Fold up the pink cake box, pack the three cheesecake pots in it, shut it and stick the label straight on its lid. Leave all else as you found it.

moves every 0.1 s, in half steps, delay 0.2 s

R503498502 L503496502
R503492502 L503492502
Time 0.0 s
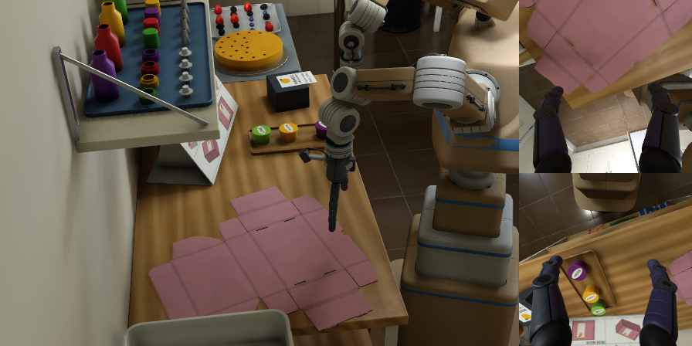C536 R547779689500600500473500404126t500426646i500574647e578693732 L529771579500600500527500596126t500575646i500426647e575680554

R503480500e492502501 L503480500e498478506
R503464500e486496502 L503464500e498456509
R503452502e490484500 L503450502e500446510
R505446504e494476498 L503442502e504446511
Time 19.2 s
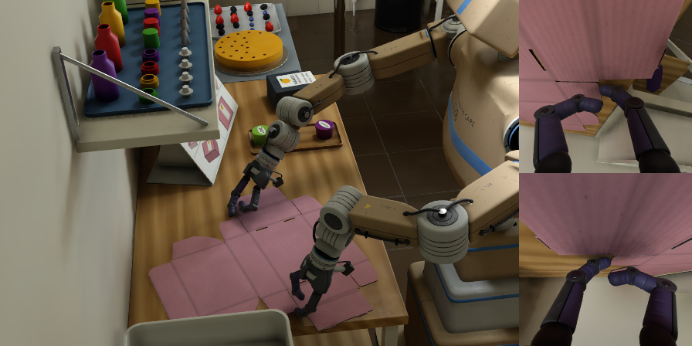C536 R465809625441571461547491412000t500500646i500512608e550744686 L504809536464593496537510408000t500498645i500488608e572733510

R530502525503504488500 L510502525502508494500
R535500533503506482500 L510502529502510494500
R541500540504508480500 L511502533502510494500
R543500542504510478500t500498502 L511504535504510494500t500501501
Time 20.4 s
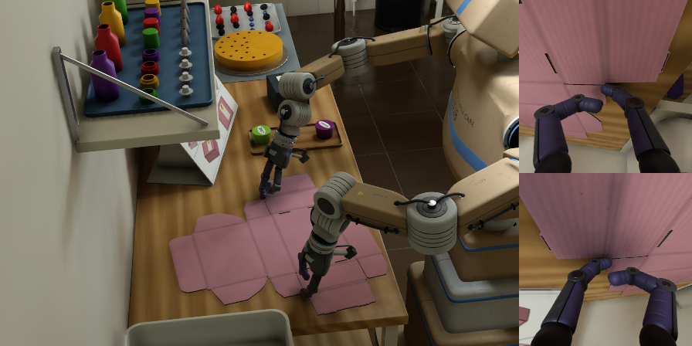C536 R486809644463589473528483406000t500502646i500512608e549741702 L508809552474596507520513403000t500501647i500488608e568733516

R543502542506510478500t500495502e499484510 L511502533504512494500t500501500e488490521
R543500542506510478500e497476512 L509502533504512494500e488484523
R543500544504508478500e497476512 L509500533504512494500
R537500537504506480500t500495503e501482510 L510500529502510494500
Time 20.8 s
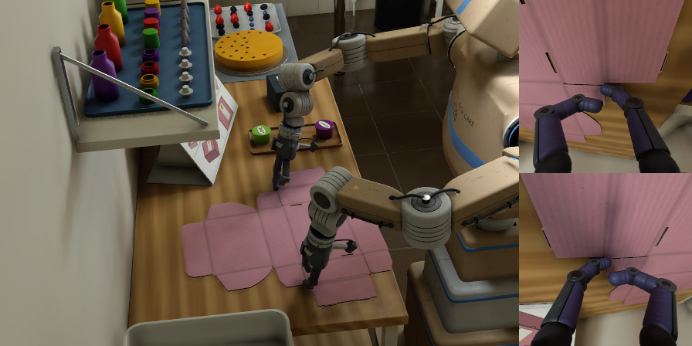C536 R495809652475594477520482404000t500501645i500512608e549739706 L509809559479597512513515402000t500500646i500488608e566732520

R532500531503506484500e500482506 L510500525502508494500
R520502520t500495503 L509500517
R511502509502502496500
L504500502t500502501
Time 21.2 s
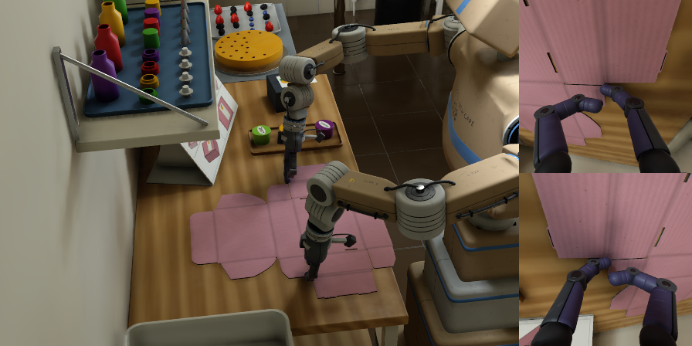C536 R502809659486597480512482402000t500501646i500512608e550734710 L511809565484598516507517402000t500500646i500488608e564730523

Rt500494503
R506500502 L504498500
R504492502e499496492 L504490500e497500508
R504476502e501486490 L502474500e499492510
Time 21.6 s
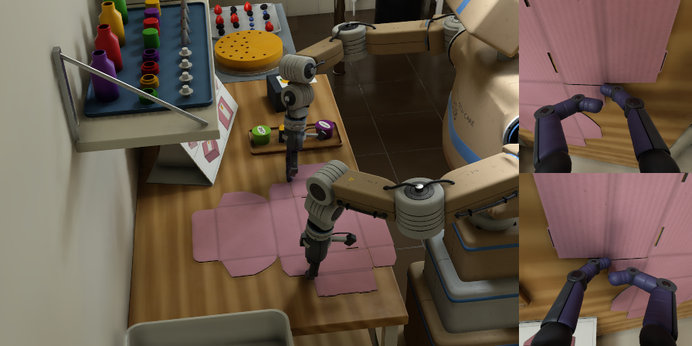C536 R503809660487597481511482402000t500501646i500512608e550734710 L511809566485598516506517402000t500499646i500488608e564730524

R504458500t500497501e503472490 L502456500t500499500e501476510
R504446500t500503498e501462490 L504446500e501466510
R504444500t500504498e501460490 L504444500e499464510
R504452500t500504498e501464490 L504452500e499468510
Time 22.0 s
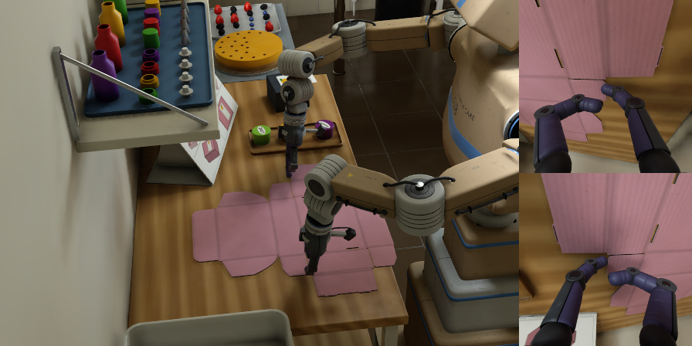C536 R503804660488597481511482402000t500495649i500512608e550730709 L511804566485598516506517402000t500501647i500488608e564728524

R502458500e501466490 L504460500e499470510
R502460500e501468490 L504460500e499468510
R504464500e501470490 L504462500e499470512
R504470500e503472490 L502470500e499474512
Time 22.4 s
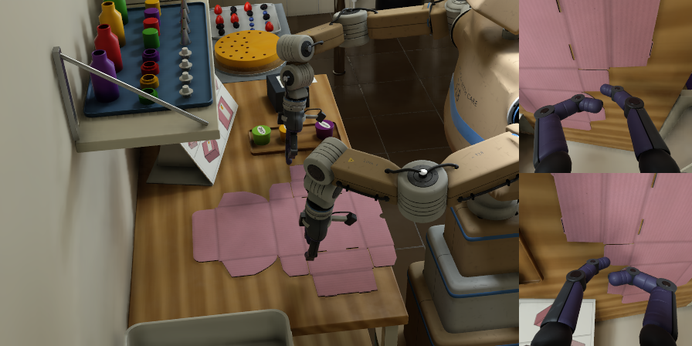C536 R503793660488597481511483402000t500500646i500512608e550722709 L511793566485598516506517402000t500500647i500488608e565720525

L504486500e499488510
R504498500 Le497500508
hold
hold
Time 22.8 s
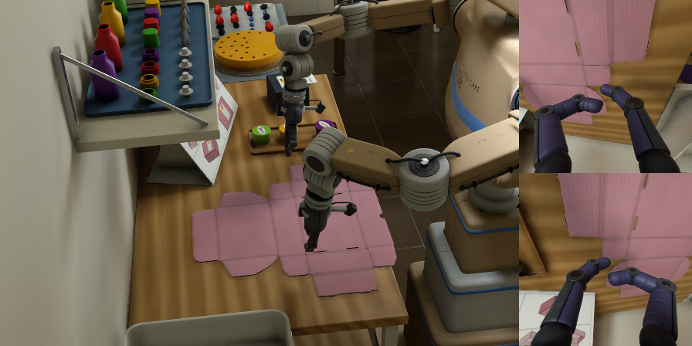C536 R503788661488597481511483402000t500500646i500512608e551717708 L511788566485598516506517402000t500500647i500488608e565715526

hold
R494504498494494505500 L515498509504496500500
R482516495485488511500e506510519 L532504521506492500500e509506483
R474524494479484514500e510516525 L551510534510486503500e515506469
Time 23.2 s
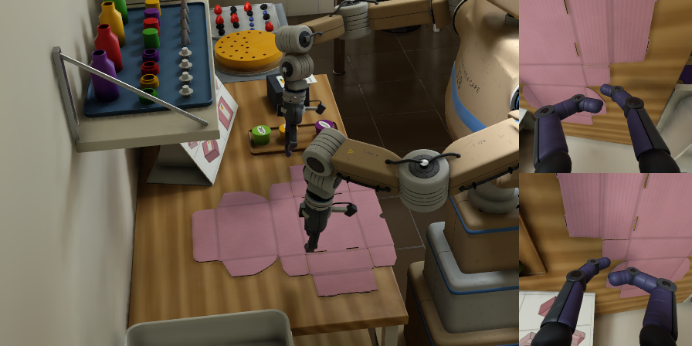C536 R503788660487597481512482402000t500500646i500512608e551717708 L511788566485597516507517402000t500500647i500488608e565716526

R470526494477482516500 L566514546514480503500e517506465
R468528493476480518500 L580520555516478503500e519510467
R468528493476480520500 L586520557516476503500e518522477
R469530491474480520500 L587520559518476501500
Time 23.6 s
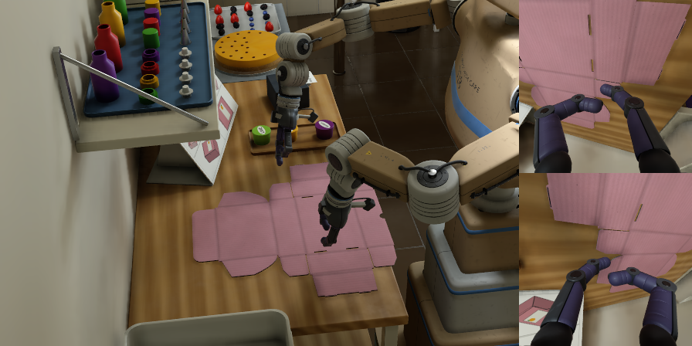C536 R496794658481591464526469408000t500500646i500512608e553721713 L523791574480596522518525405000t500500647i500488608e569717519

R466530493474482518500 L585520559518476501500
R469532491477484516500 L585520559518474501500
R475532490483486515500 L584520557516476503500
R483530489489492511500 L587522559516476503500
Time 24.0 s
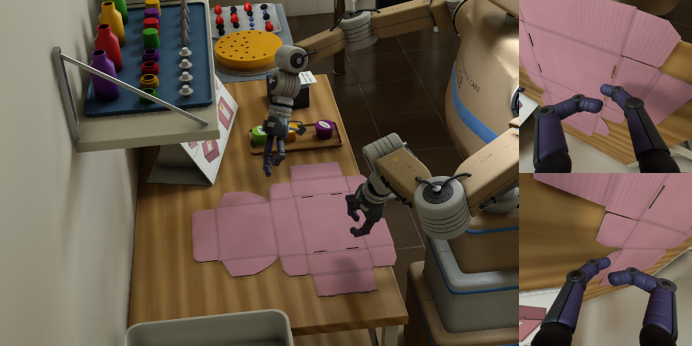C536 R488801656477580445543458420000t500500646i500512608e555726712 L541796588473592529534537414000t500500647i500488608e573724516

R491522491496498506500 L581520559518476503500
R499514494 L578528557516478503500
L568536552512482501500e516556544
L547546542506490500500e524550524
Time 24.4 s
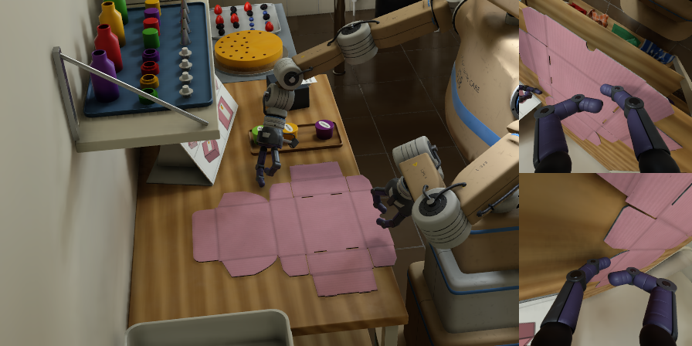C536 R484808654476575438550455426000t500500646i500512608e553729698 L559801601465587534548548427000t500500647i500488608e575736522

L522550530e530540504
L495540514e519518490
L476522504
L474496498
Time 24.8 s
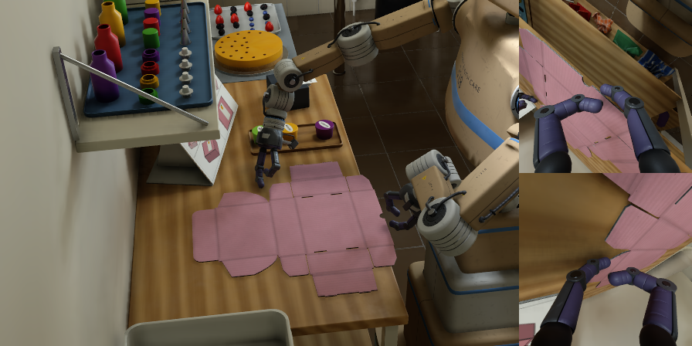C536 R484808654475575438550455426000t500500646i500512608e553729696 L567812609463586535553550432000t500500647i500488608e580747529

L482470497
L490452499
L492442501t500500499
L492438499e458454527
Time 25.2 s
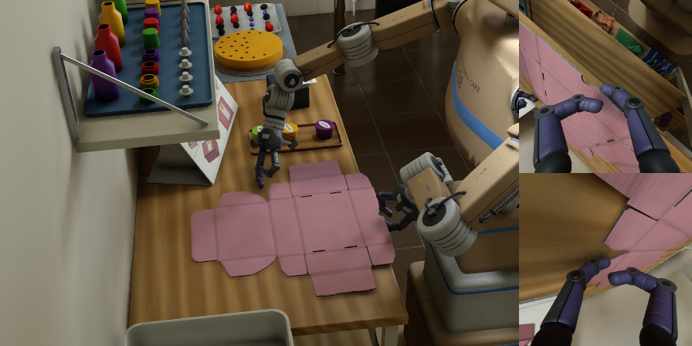C536 R484808654475575438550455426000t500500646i500512608e553729696 L562810609463586535553551432000t500500647i500488608e579746528

R506494499 L492436497e446428528
R509494487 L494442498e450422526
R512496473 L496456498e464434519
R515496463 L500474498t500499500e479458510
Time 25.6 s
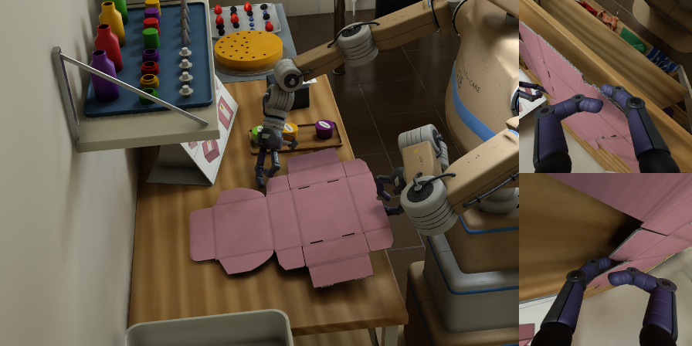C536 R484808653475575438550455426000t500500646i500512608e553729696 L560797609462585536552552432000t500501646i500488608e571737533

R515494459 L502490500
R517494461
R517496465
R514496471
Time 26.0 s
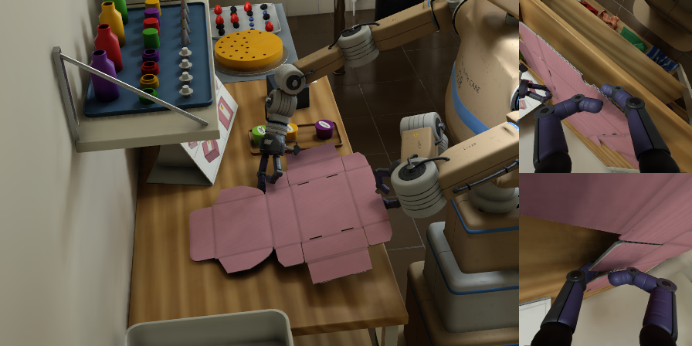C536 R486808644475575438550455426000t500500646i500512608e554731697 L560793609462586535553551432000t500500646i500488608e566728536

R512494473
R511496485
R508496495
hold
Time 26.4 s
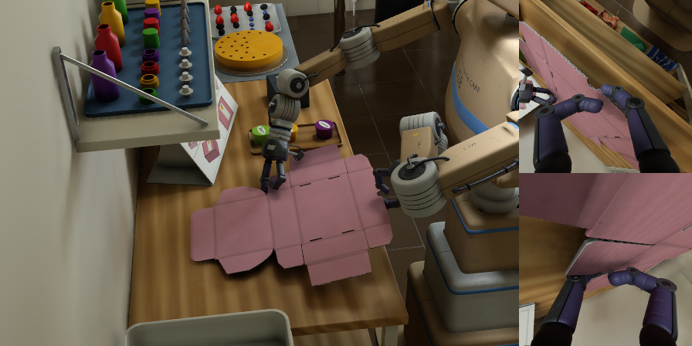C536 R488808639475575438550455426000t500500646i500512608e554732697 L559793609463586535553551432000t500500646i500488608e566727536

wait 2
L504496498
R506496499
L502496498
R506496499 L502496498
hold
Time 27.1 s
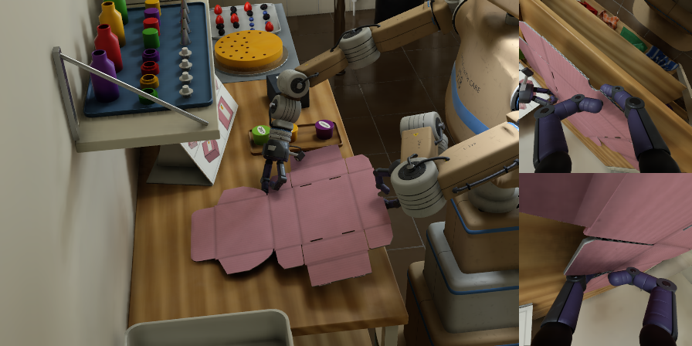C536 R488808639475575438550455426000t500500646i500512608e554732697 L560793609463586535552551432000t500500646i500488608e566727536

hold
L504514498t500499499e507508491
L506532500e513524485
L510548501e522542476
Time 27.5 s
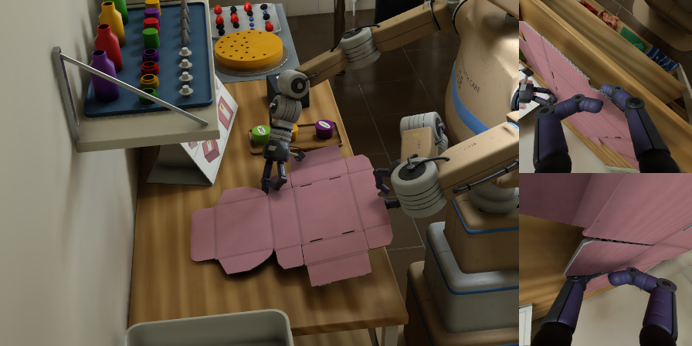C536 R488808639475575438550455426000t500500646i500512608e554732698 L560793609462586535552551432000t500500646i500488608e566727536

L512560501t500499500e532552473
L512564499e537552467
L514560499e535544469
L522542498t500501500
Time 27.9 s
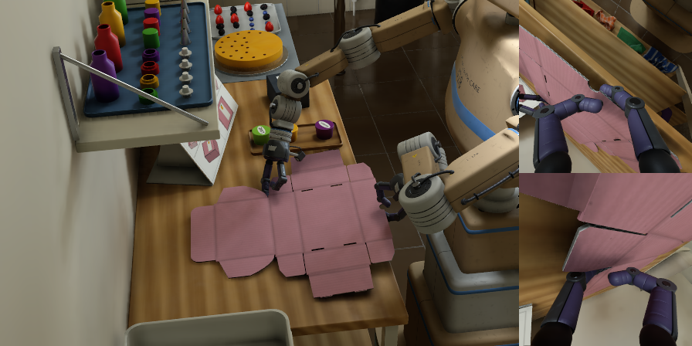C536 R488808639475575438550455426000t500500646i500512608e554732698 L561805609463586535553551432000t500499646i500488608e570735533

L530520498
L526484500
L516454501
L504448502
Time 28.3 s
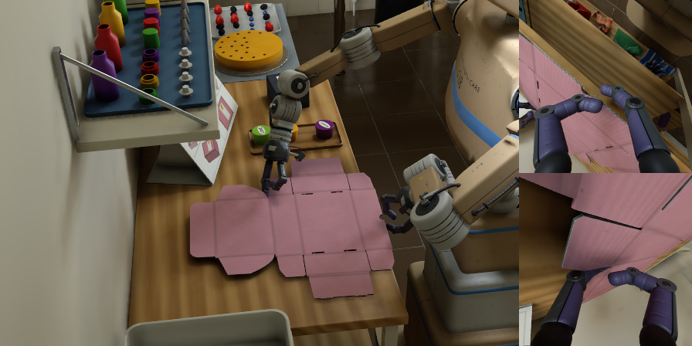C536 R488808639475575438550455426000t500500646i500512608e554732698 L566813609463586535553551432000t500500646i500488608e576743529

L494456503500500502500
Rt500501500 L482474504497506508500
L473492510495514514500
L463498513492520519500
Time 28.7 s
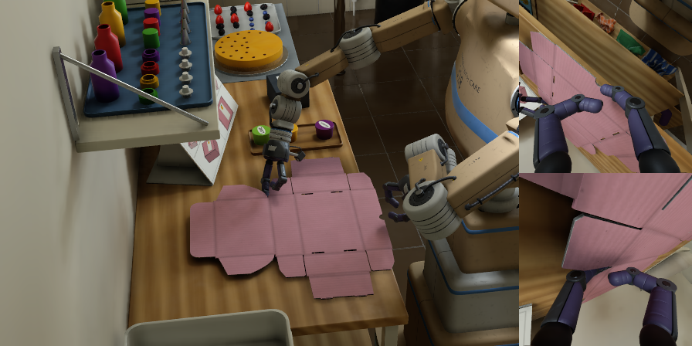C536 R488808639475575438550455426000t500500646i500512608e554732697 L565803609462585536551552432000t500500646i500488608e572740533

Rt500501499 L457498514492522523500
L453498514494524526500e500486480
L455498512494524526500e496480482
L453498512494524526500e491478487
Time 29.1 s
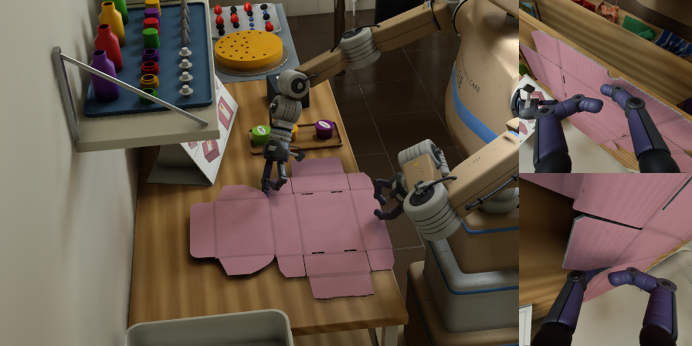C536 R488808639475575438550455426000t500500646i500512608e554732697 L556804612455581537532554422000t500500646i500488608e572739532

L453498514496524526500e488474495
L451498514496524526500
L451496514494524528500
L453498514494524528500
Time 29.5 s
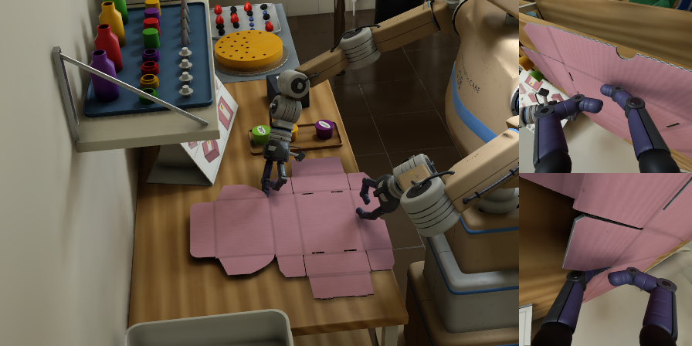C536 R488808639475575438550455426000t500500646i500512608e554733698 L545804615447574542508553416000t500500646i500488608e570735530

L453498514494526526500
L453500514494526526500
L457502514494522524500
Rt500499500 L471514510497516518500
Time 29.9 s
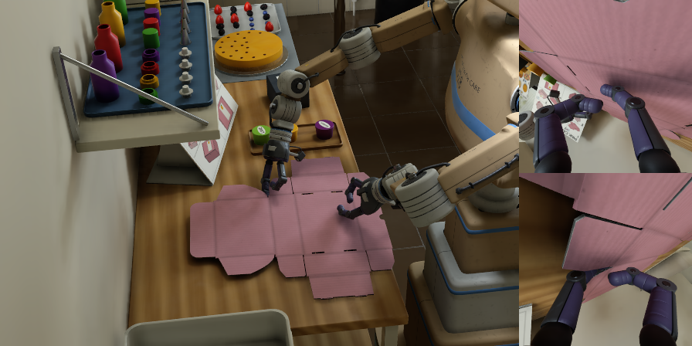C536 R488808639475575438550455426000t500500646i500512608e554733698 L534804619442566548482547414000t500500646i500488608e568731532

L488526503
L498528500500502502500e512528505
Rt500502500 L502524498t500501501e512528505
L504518498500500500500t500503502e510520503
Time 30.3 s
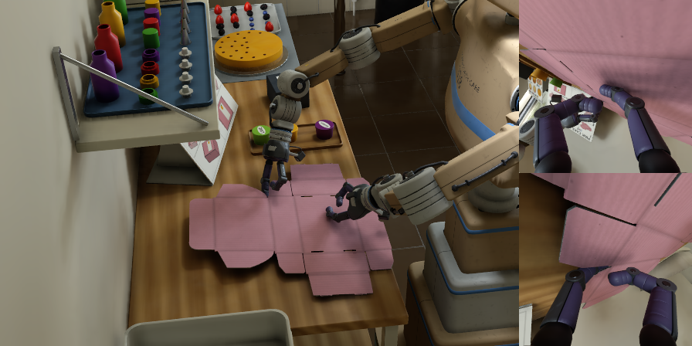C536 R488808639475575438550455426000t500498647i500512608e554733698 L528808621441561552469543415000t500498645i500488608e568732535

Rt500505498 Le506512504
Rt500506497 Lt500506503
Rt500507497 Lt500507504
R504492496t500507496 Lt500508504
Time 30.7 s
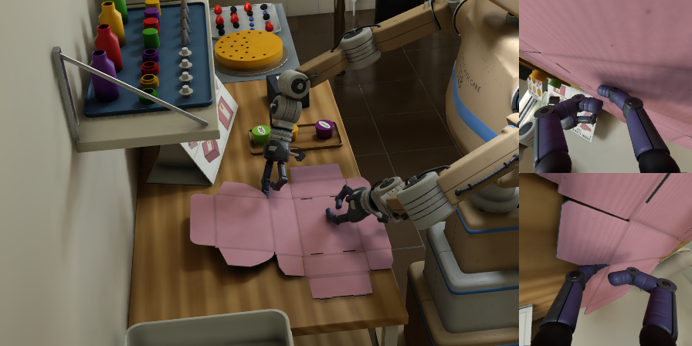C536 R488808639475575438550455426000t500496648i500512608e554732697 L527810620440561552469542415000t500495644i500488608e569735535

R505490488500502504500t500508496 Lt500509504
R510484479499502508500t500508496 Lt500510505
R520466482497498516500t500509496 Lt500510505
R529450492494496524500t500510495 Lt500511505
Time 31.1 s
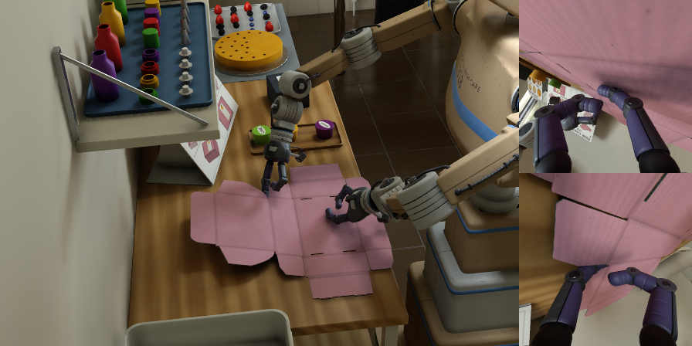C536 R488808637473574439550456425000t500497648i500512608e555733698 L527810620440561552469542415000t500496644i500488608e569735535

R542444497494498530500 Lt500512505
R554450498491500533500t500510495
R562462501491502533500t500509495 L506514500t500513506
R566474501489504533500
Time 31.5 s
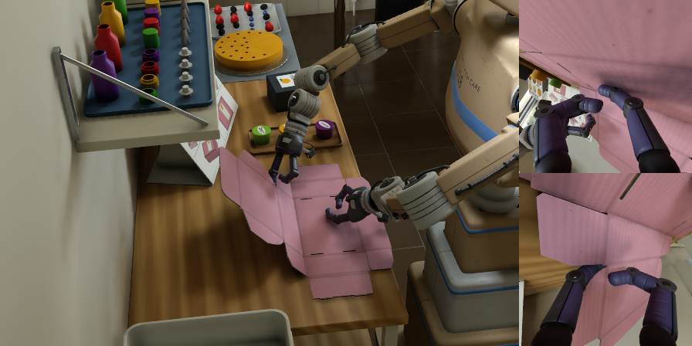C536 R494798636461566436558464427000t500499646i500512608e561738714 L528809621440560552469542415000t500497645i500488608e569735535

R570488502489504533500 Lt500513506
R570502504489504531500t500506497 Lt500514506
R560510505492504525500t500505498
R546512504495502518500t500504498 Lt500515506
